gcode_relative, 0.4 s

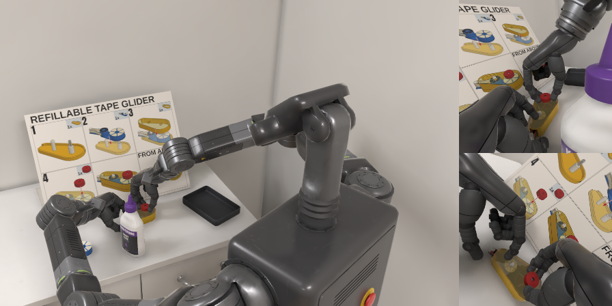R 583 -95 38, 0 0 -100, 98 17 0, 17, tips 16 30 124, 24 63 126, 6 61 125, -10 41 60, -21 40 54. L 574 -16 30, -27 -51 -81, -59 76 -28, 18, tips 15 -23 124, 15 -69 125, 6 -44 74, -10 -40 66, -21 -39 60. Camera -331 612 894, 56 -65 -51, -73 -68 5

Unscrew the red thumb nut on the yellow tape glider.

T1 G91 G1 X0.0 Y0.3 Z0.0 A-0.2 B-0.2 C19.9 S3.7
T1 M100 (thumb) 0.3 -15.1 4.6
T1 M100 (index) 1.8 9.8 2.6
T1 M100 (middle) 0.1 7.1 2.5
T1 M100 (ring) 0.1 0.1 0.3
T1 M100 (little) 0.0 -0.1 0.0
T2 G91 G1 X0.0 Y-0.1 Z0.0 A0.0 B0.0 C0.0 S17.6
